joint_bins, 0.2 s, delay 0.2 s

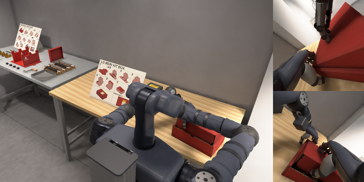R joints 94 12 -95 101 41 -91 96, 574 38 918, 27 -2 -96, 96 -8 27, 68, tips 15 4 124, 21 87 125, 4 87 125, -13 87 122, -27 89 109. L joints 69 22 -55 59 89 -64 -42, 689 82 850, 7 -16 -99, -42 89 -17, 60, tips 15 -9 124, 20 -85 125, 4 -84 126, -12 -85 122, -28 -87 109. Torso joints 578. Base. Camera -426 -312 1696, 70 51 -50, 60 -80 2

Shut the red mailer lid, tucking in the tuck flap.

127 128 131 126 135 129 124 141 128 129 128 128 128 128 128 128 128 128 128 128 128 128 128 129 127 128 125 128 128 126 155 128 128 128 129 129 128 128 128 128 128 128 128 128 128 128 128 128 128 128
